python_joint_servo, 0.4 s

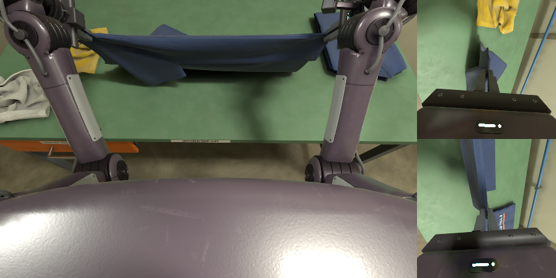R joints 26 9 4 111 32 -107 56, 580 -318 1042, 54 0 -84, 84 0 54, 5. L joints 26 1 13 112 9 -106 -112, 579 320 1042, 53 0 -85, 85 0 53, 5. Torso joints 733. Base. Head 0 66. Camera 115 0 1420, 40 0 -91, 0 -100 0
right.servo_j([0.445, 0.151, 0.067, 1.940, 0.564, -1.866, 0.974])
right.gripper.move(0.005)
left.servo_j([0.453, 0.021, 0.221, 1.952, 0.166, -1.852, -1.948])
left.gripper.move(0.005)
torso.move(0.733)
base.move(0.000, 0.000, 0.000)
head.move(0.000, 1.151)

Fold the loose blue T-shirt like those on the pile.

right.servo_j([0.415, 0.085, 0.126, 2.148, 0.592, -1.798, 0.904])
right.gripper.move(0.007)
left.servo_j([0.434, -0.073, 0.281, 2.159, 0.160, -1.785, -2.019])
left.gripper.move(0.006)
